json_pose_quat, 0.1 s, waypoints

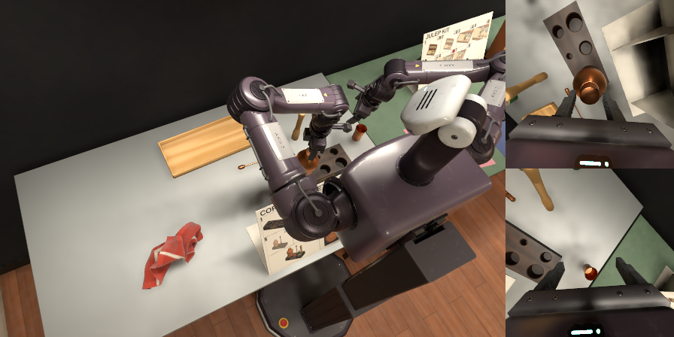R 468 -281 202, 34 -5 -94, 65 -71 27, 98. L 372 -33 210, 0 0 -100, -87 49 0, 50. Base. Camera -97 488 1260, 41 -25 -88, -42 -90 6
{"right": {"position": [0.468, -0.281, 0.202], "rotation": [0.087, 0.913, 0.368, 0.153], "gripper": 0.098}, "left": {"position": [0.372, -0.033, 0.210], "rotation": [0.000, 0.503, -0.864, -0.001], "gripper": 0.050}, "base": [0.000, 0.000, 0.000]}

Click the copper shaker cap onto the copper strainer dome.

{"right": {"position": [0.469, -0.281, 0.202], "rotation": [0.081, 0.912, 0.370, 0.155]}, "left": {"position": [0.371, -0.033, 0.216], "rotation": [-0.002, 0.504, -0.864, -0.001]}}
